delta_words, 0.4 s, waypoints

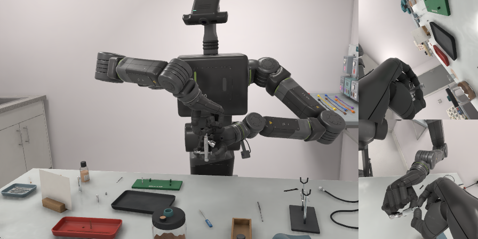R 73 286 932, 4 100 2, 84 -4 54, 0, tips 17 36 106, 19 54 108, 6 44 67, -10 41 60, -22 41 54. L 62 351 926, -37 22 -90, 92 0 -38, 0, tips 18 -35 106, 19 -55 108, 7 -45 62, -11 -43 55, -23 -42 51. Base. Camera 502, -1 24 97, 100 4 0

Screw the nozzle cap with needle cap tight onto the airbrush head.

R left 2 near 1 cw 34 open 1t500502499i501498499m500500500r500500500l500500500 L right 0t502480488i505520482m500500499r500500500l501500499
